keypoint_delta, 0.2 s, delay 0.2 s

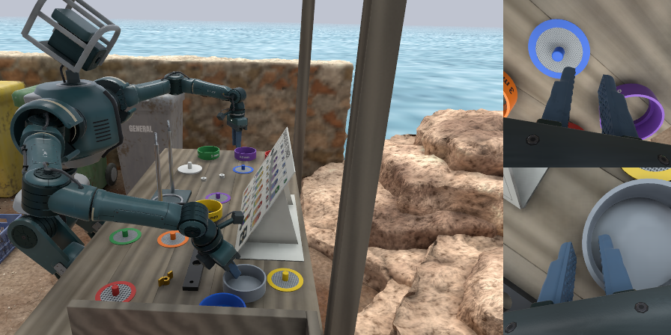R -38 583 781, 37 86 33, 68 -1 -74, 24. L -55 502 1557, 0 100 0, -45 0 89, 25. Base. Camera 613, 1 37 93, 100 -2 0

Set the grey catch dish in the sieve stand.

R500500500516499482484500518 B500500500
